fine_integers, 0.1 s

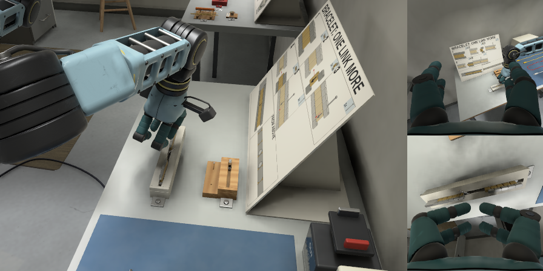R 453 65 59, -21 10 -97, -46 -89 1, 11, tips 19 -14 109, 19 14 109, -19 14 109, -19 -14 109. L 386 309 393, 84 -46 -30, -51 -85 -15, 112, tips 19 66 131, 19 -66 131, -19 -66 131, -19 66 131. Base. Camera 461 -543 527, 11 79 -60, 99 -11 3
45286,6531,5899,-29845,7269,3577,1132,1857,-1370,10908,1857,1382,10908,-1857,1401,10921,-1857,-1389,10919,38638,30927,39283,22522,-7600,17275,11170,1856,6612,13103,1857,-6616,13100,-1857,-6616,13100,-1857,6616,13100,0,0,0

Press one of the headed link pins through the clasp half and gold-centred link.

45620,7108,5942,-28482,10471,3683,1146,1857,-1298,10896,1857,1391,10899,-1857,1408,10912,-1857,-1397,10911,38651,30929,39277,22524,-7614,17283,11170,1856,6612,13103,1857,-6616,13100,-1857,-6616,13100,-1857,6616,13100,-2,0,2
